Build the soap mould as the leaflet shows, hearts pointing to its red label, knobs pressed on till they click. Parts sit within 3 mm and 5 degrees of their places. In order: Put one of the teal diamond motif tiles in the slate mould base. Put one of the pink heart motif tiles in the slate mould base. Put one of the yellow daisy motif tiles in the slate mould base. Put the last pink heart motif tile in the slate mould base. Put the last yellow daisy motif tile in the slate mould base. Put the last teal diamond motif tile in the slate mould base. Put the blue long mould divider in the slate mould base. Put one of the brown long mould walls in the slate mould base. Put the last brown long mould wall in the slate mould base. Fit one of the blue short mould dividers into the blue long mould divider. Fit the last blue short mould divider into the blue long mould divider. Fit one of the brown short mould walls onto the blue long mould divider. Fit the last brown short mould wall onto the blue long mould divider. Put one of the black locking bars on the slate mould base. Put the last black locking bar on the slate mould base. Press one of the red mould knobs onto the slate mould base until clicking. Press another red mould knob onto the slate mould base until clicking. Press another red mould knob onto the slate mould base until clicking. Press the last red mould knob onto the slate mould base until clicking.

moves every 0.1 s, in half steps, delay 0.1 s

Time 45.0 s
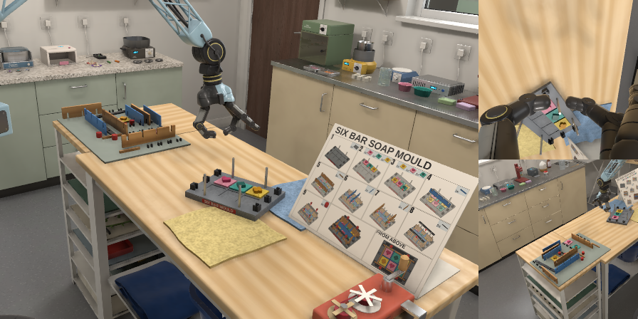C524 R490634608516599499591486540025t500475658i530624657m500523661r470620661e405487569

R424500605500486506500r500503497
R425500607500486506500r500503497
R425500607500484506500r500503497
R427500606500484506500r500507494
R427500606500486506500
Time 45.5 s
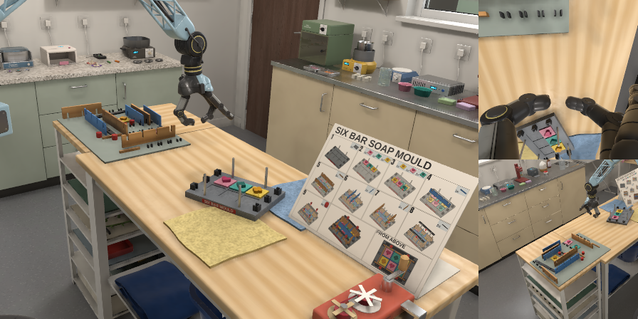C524 R470634636510600501585491552025t500475658i530624657m500523661r470617663e397487582

R427500606500486506500r500507494
R424500605500486506500
R427500606499486504500e479520543
R425502607499486504500
R425504607500486506500
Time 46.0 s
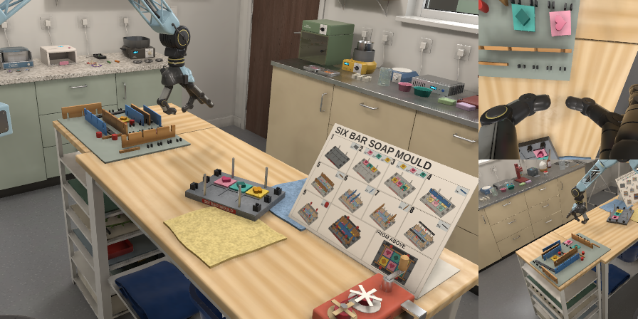C524 R450634664505600501578496563025t500475658i530624657m500523661r470625657e391491594

R427514602500486506500
R430526598499486504500
R442544582499490503500
R459558559499494503500
R478558533501496502500
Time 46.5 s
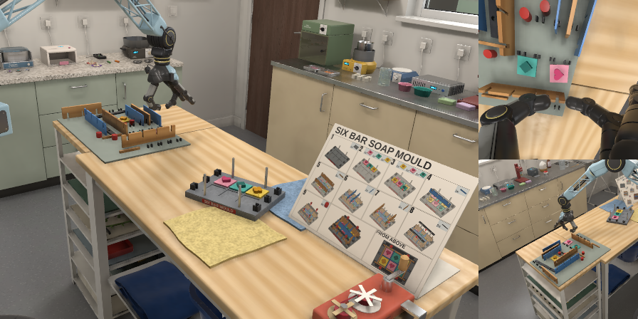C524 R432641689501600499571500571025t500475658i530624657m500523661r470625657e385502608

R490546514
R495526504
R498510501
hold
hold
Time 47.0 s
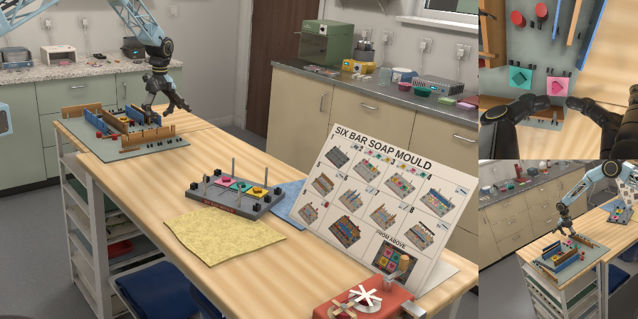C524 R430649692500600500570500572025t500475658i530624657m500523661r470625657e385510613

hold
R502518499t500497500m500503500
R504540499
R501554497
R500552500
R499542498
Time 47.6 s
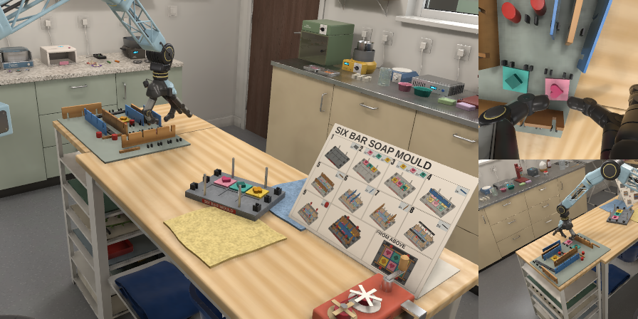C524 R430656692500600500570500572030t500473658i530624657m500525661r470625657e387514614

R500530500
R499516498
R500504500
hold
hold
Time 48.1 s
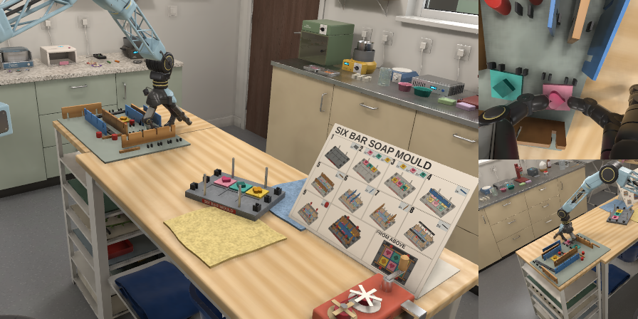C524 R430663692500600500570500572031t500472658i530624657m500526661r470625657e387518616

Rt500503500m500497500
Rt500507500m500494500
hold
Rt500501500m500494499
Rt500501498i500499501m500495497r500499501
Rt500503497i500494505m500491495r500496504
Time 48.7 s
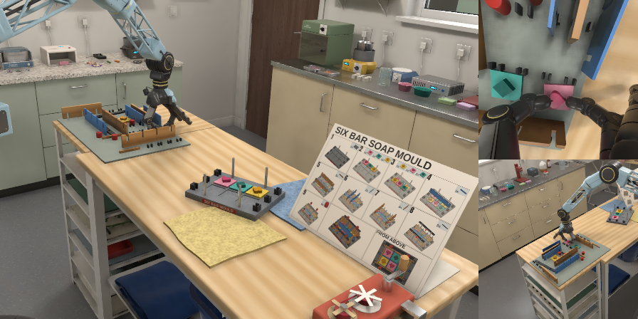C524 R430662692500600500570500572024t500476659i530624657m500523661r470625657e387518616

R500498500t500507496i500493506m500488493r500491507
R500484500i500492506r500491508
R500466500t500507497i500492506m500489495r500492506
R500448500i500492506m500492497r500492506
R499438498i500492505m500491497r500492505
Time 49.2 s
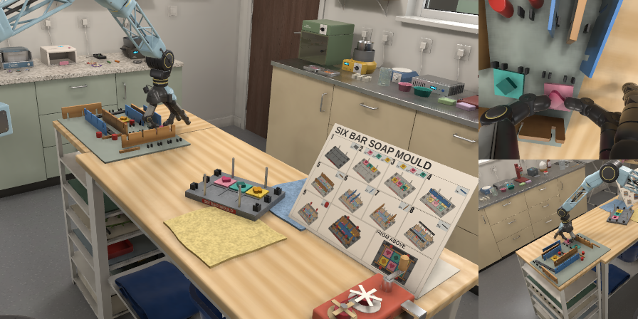C524 R430659692500600500570500572022t500475658i530616664m500520659r470615665e387516615

R500440500i500492505r500492505
R500452500t500508496i500492505m500489495r500493504
R500474500i500492505m500489495r500492504
Ri500492505r500493504
Ri500492504r500493503
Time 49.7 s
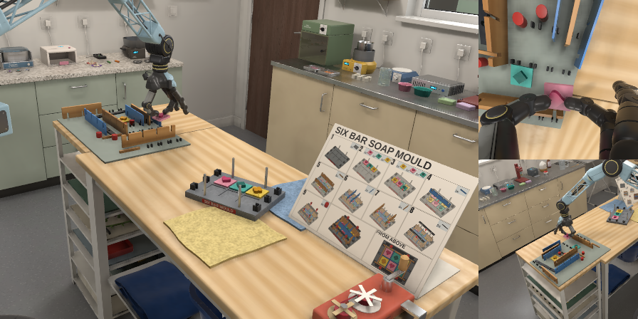C524 R430647692500600500570500572022t500475658i530604672m500520660r470604672e385508612

Rt500509496r500494503
R502494499
R504470494500504500500i500497501r500497501
R508444487500510500500
R520428461498524501500
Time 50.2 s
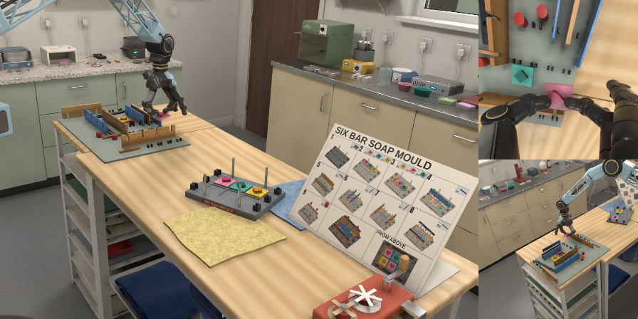C524 R431645691500600500570500571021t500476658i530596676m500520660r470596676e385507611

R535432435499540503500
R548448413499556503500
R556468398499566504500
R558486393499572504500
R561494390499574504500
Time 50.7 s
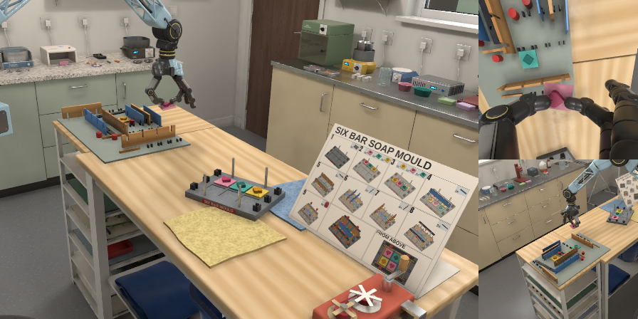C524 R440630674498600500592501538021t500476658i530594676m500520660r470594676e384493601

R559498389499572504500e521476457
R559498389499572503500e521480457
R559500389499572503500e520482459
R559500389501572504500e518484462
R559500389501572502500e519486464
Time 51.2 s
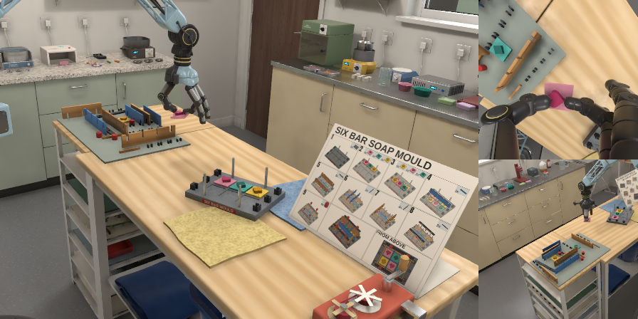C524 R456629645496600502596505472021t500476658i530594676m500520660r470594676e389486590

R559500389501572502500e519488464
R557498391503570501500e519490464
R559498389503570501500
R559500389502572499500
R559500389502572499500
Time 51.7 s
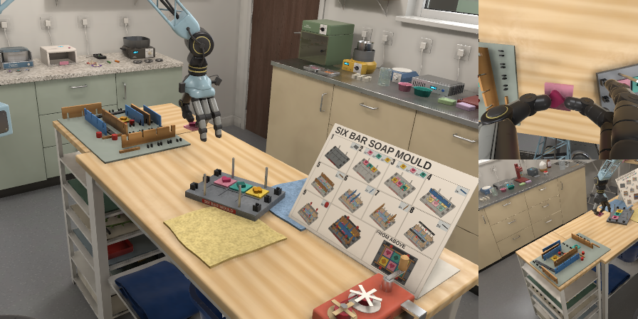C524 R472629616496600507558508419021t500476658i530594676m500520660r470594676e395483580

R557500389502572499500
R557500389502570499500t500509495m500489496
R557500391501572497500
R557500391503572497500
R557502391503568497500
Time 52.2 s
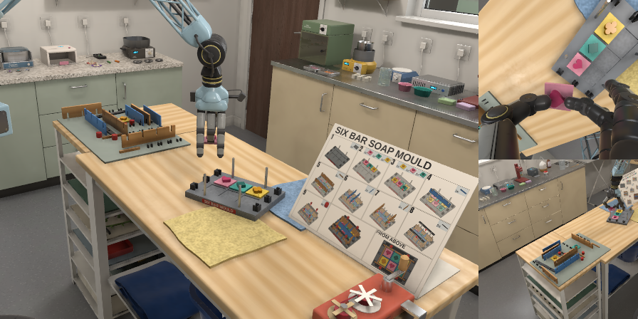C524 R487629587503599510495510401021t500476658i530594676m500520660r470594676e400484572

R556506392501562497500
R549512404501546497500
R541518422499530498500
R528520446499514498500
R514522472499504498500
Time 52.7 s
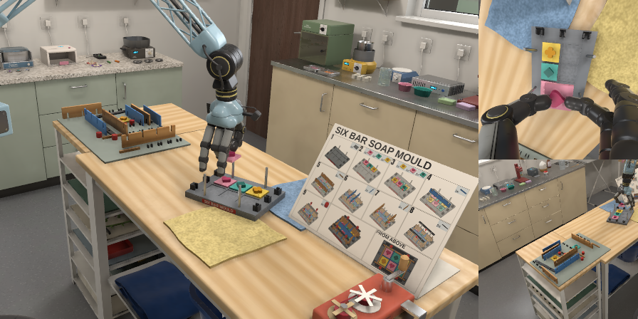C524 R501632561509599510449513415021t500476658i530594676m500520660r470594676e408489566

R506514492
R499504498
hold
hold
R497522499500502500500
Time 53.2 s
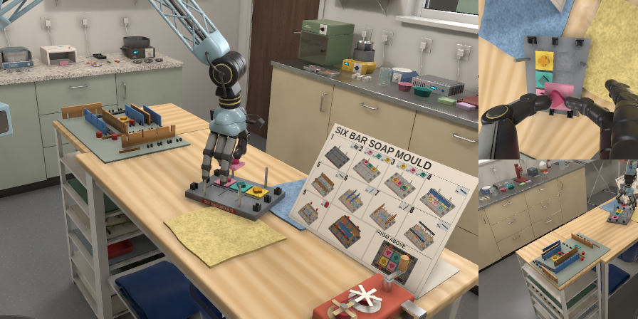C524 R503635557510599509447513416021t500476658i530594676m500521660r470594676e411491565

R494548500
R496566499
R498568501
R500570500500500500500
R500566500
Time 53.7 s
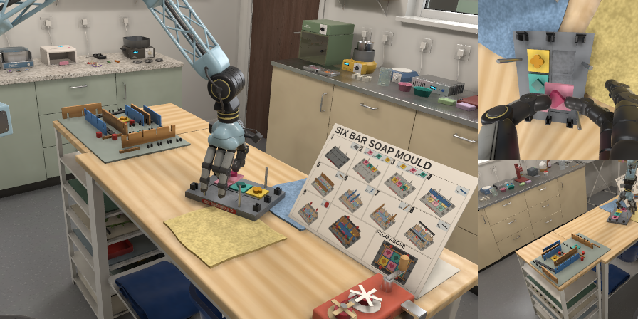C524 R503647557509599509446513417021t500476658i530594676m500521660r470594676e416497565

R500550500
R499530498500500500500
R500518500
R500514500
R500508500
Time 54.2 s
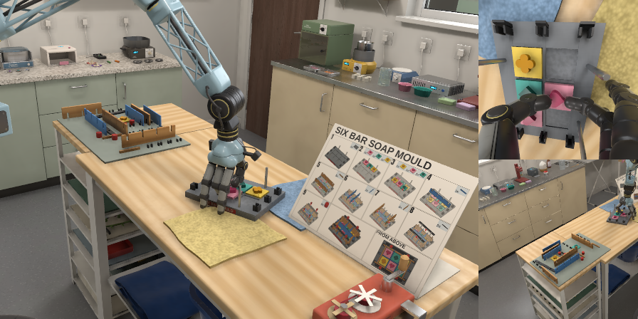C524 R503659557509599509446512416021t500476658i530594676m500521660r470594676e421505565

Rt500508496m500487494
hold
hold
Rt500507496i500503499m500488494r500503499
Rt500504498i500514493m500494497r500513493
Rt500500499i500519489m500500499r500525485
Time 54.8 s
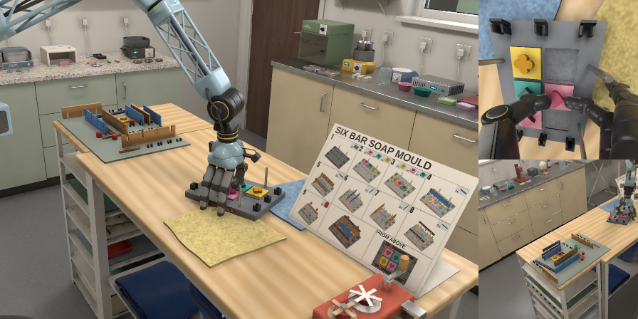C524 R503660557509599509446513417021t500476658i530596676m500521660r470596676e421505565

Rt500499500i500521487m500502500r500521487
Ri500518487m500503500r500515490
Rt500499500i500512491r500510492
R501488502i500507494
R500462500t500499500
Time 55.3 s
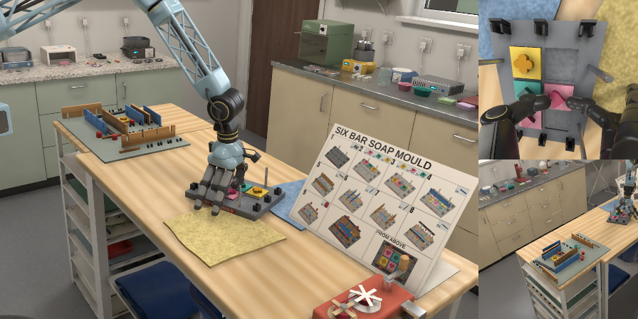C524 R503660557509599509446512417025t500475658i530622659m500523660r470622659e421505565

R500426500
R500394500i500501499m500499500
R491396511
R476424536498498501500
R455458566498494501500
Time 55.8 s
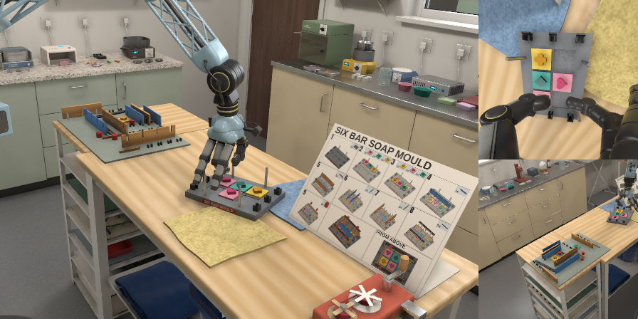C524 R502639558510599509447513417025t500475658i530625657m500523660r470625657e413494565

R437478592496488501500
R425488607494482500500
R422494612494478500500
R423498614494474500500
R422500612493474498500
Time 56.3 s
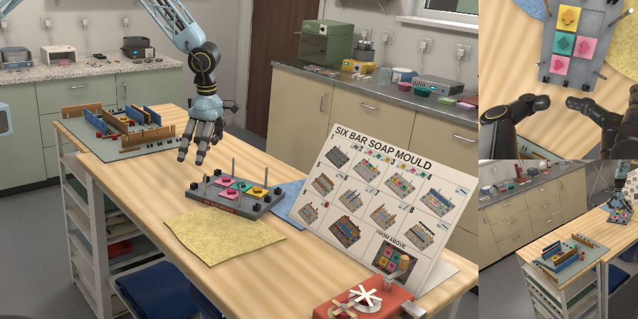C524 R484634584509599507459510409025t500475658i530625657m500523660r470625657e398485578

R422500612493474498500
R420500612493474498500
R422500612493474498500e437494551
R422500612493474498500
R422500612495474498500
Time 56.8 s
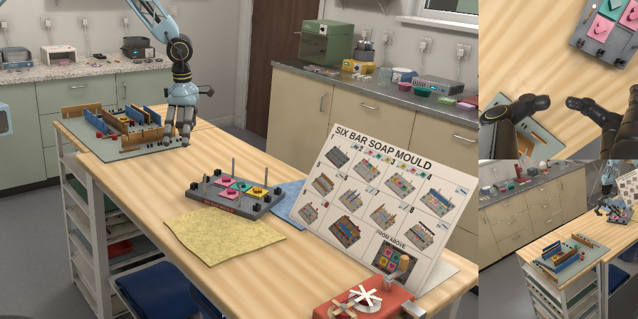C524 R463634613510599503482504402025t500475658i530625657m500523660r470625657e380482593

R422500612495474498500
R422500610494476496500
R422500612494476496500
R420500612494474496500
R422500612494474496500
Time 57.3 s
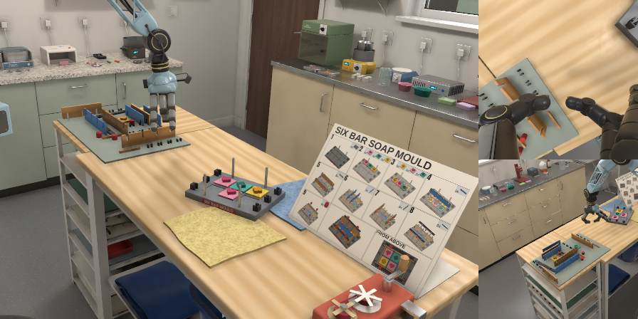C524 R442634642513599500506499400025t500475658i530625657m500523660r470625657e362483606

R422500612496474495500
R422500612496474495500
R420500610496474495500
R422500610496474495500
R422502610498474494500
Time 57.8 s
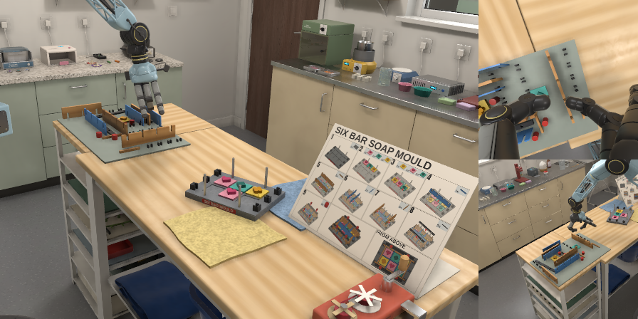C524 R421634671518598499529494405025t500475658i530625657m500523660r470625657e344489618

R422500612498474494500e447528531
R420502610498474494500e449532530
R422502610497474492500e449536530
R424508609497476492500e450546532
R424516609500478494500
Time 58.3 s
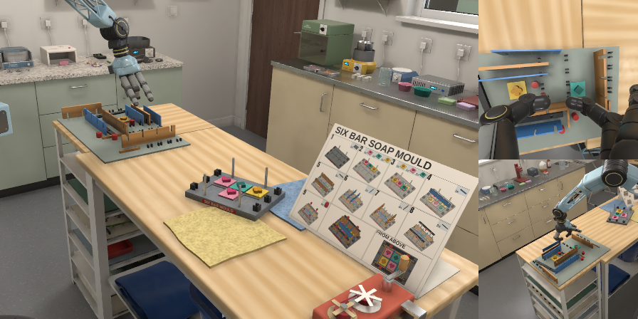C524 R400634701523597500550488414025t500475658i530625657m500523660r470625657e329497626

R433534593501482496500
R448550571501488497500
R469554545
R484546522502498499500
R496530506
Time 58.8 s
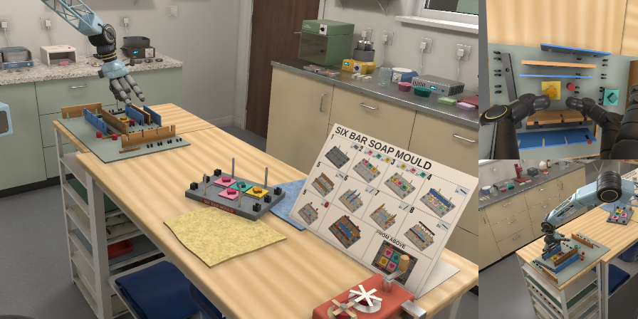C524 R387645720526596502559486421025t500475658i530625657m500523660r470625657e321513635

hold
hold
hold
hold
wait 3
R502500499
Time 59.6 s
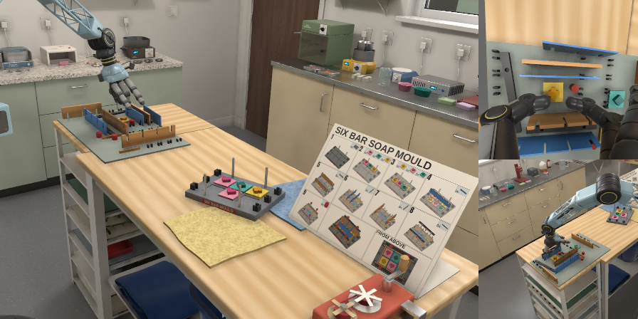C524 R386647720526596503559486421025t500475658i530625657m500523660r470625657e321515636

hold
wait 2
R499520498t500497500m500504500
R497544499t500496500
R498560501t500497500
R500558500
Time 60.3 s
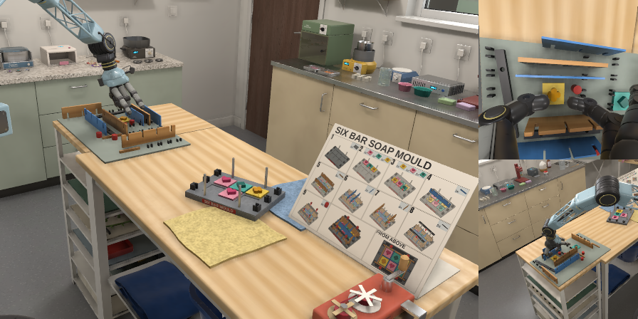C524 R386653720526596503559486421030t500472658i530625657m500526660r470625657e321518637

R501548497
R501534497
R500518500
hold
hold
